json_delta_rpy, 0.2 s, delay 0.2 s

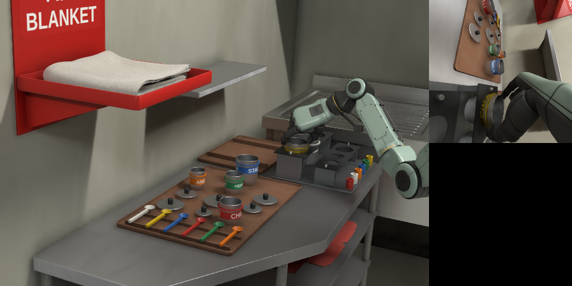R 678 355 121, 61 20 -76, -29 96 2, 47, tips 20 10 149, 20 100 150, 8 54 76, -14 51 67. Base. Camera -1286 713 716, 95 -5 -30, -3 -100 5

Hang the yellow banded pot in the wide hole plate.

{"arm": {"position": {"x": 0.4, "y": 0.1, "z": -1.8}, "grip": 0.28}}
